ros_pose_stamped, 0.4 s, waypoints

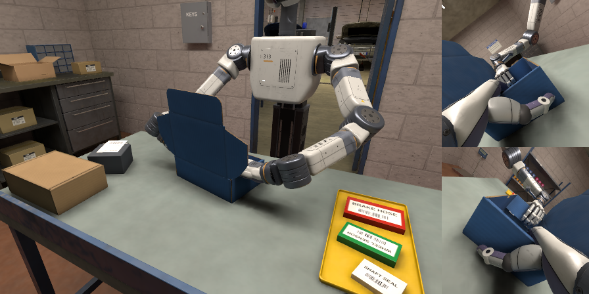R 576 -102 5, 4 30 -95, 1 95 30, 1, tips 86 17 101, 19 32 97, 6 34 96, -9 32 92, -23 41 97. L 584 86 22, -7 -47 -88, 13 87 -48, 43, tips 92 -20 94, 21 -79 126, 4 -77 125, -13 -77 121, -28 -81 109. Base. Camera 1185 427 450, -76 -52 -40, -56 83 -1
right_pose: {position: {x: 0.5761, y: -0.1021, z: 0.0046}, orientation: {x: 0.008, y: 0.988, z: 0.152, w: 0.018}}
right_gripper: {position: 0.0011}
right_thumb: {thumb_x: 0.0864, thumb_y: 0.0169, thumb_z: 0.1014}
right_index: {index_x: 0.0194, index_y: 0.0320, index_z: 0.0973}
right_middle: {middle_x: 0.0058, middle_y: 0.0339, middle_z: 0.0957}
right_ring: {ring_x: -0.0092, ring_y: 0.0319, ring_z: 0.0917}
right_little: {little_x: -0.0226, little_y: 0.0411, little_z: 0.0966}
left_pose: {position: {x: 0.5838, y: 0.0858, z: 0.0223}, orientation: {x: -0.072, y: -0.967, z: 0.245, w: 0.018}}
left_gripper: {position: 0.0432}
left_thumb: {thumb_x: 0.0918, thumb_y: -0.0200, thumb_z: 0.0940}
left_index: {index_x: 0.0213, index_y: -0.0789, index_z: 0.1255}
left_middle: {middle_x: 0.0038, middle_y: -0.0775, middle_z: 0.1250}
left_ring: {ring_x: -0.0125, ring_y: -0.0774, ring_z: 0.1214}
left_little: {little_x: -0.0276, little_y: -0.0806, little_z: 0.1092}
base: {forward: 0.0000, left: 0.0000, turn_left: 0.000}

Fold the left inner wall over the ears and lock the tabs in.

right_pose: {position: {x: 0.5713, y: -0.1026, z: -0.0249}, orientation: {x: 0.014, y: 0.985, z: 0.170, w: 0.004}}
right_gripper: {position: 0.0010}
right_thumb: {thumb_x: 0.0810, thumb_y: 0.0166, thumb_z: 0.1061}
right_index: {index_x: 0.0194, index_y: 0.0310, index_z: 0.0982}
right_ring: {ring_x: -0.0090, ring_y: 0.0323, ring_z: 0.0918}
right_little: {little_x: -0.0206, little_y: 0.0421, little_z: 0.0976}
left_pose: {position: {x: 0.5872, y: 0.0842, z: 0.0173}, orientation: {x: -0.066, y: -0.968, z: 0.242, w: 0.017}}
left_gripper: {position: 0.0357}
left_thumb: {thumb_x: 0.0906, thumb_y: -0.0266, thumb_z: 0.0955}
left_index: {index_x: 0.0214, index_y: -0.0795, index_z: 0.1254}
left_middle: {middle_x: 0.0040, middle_y: -0.0764, middle_z: 0.1250}
left_ring: {ring_x: -0.0125, ring_y: -0.0780, ring_z: 0.1220}
left_little: {little_x: -0.0275, little_y: -0.0804, little_z: 0.1092}
base: {forward: 0.0000, left: 0.0001, turn_left: 0.000}
